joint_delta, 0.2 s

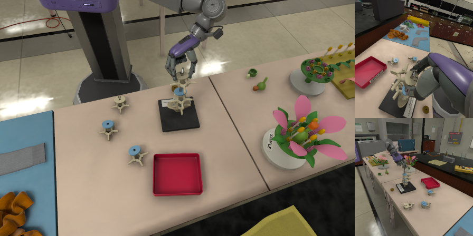R joints -59 90 230 -41 -103 141, 533 519 1024, 40 8 -91, 19 -98 -1, 38, tips 15 18 122, 23 71 123, 6 71 123, -8 29 69, -16 31 59. Torso joints 705. Base. Camera 1023 482 1551, -51 4 -86, -1 100 6

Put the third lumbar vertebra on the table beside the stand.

R500540502492470473485t501518495i499490498m500491497r500499496l500500498 B500500500
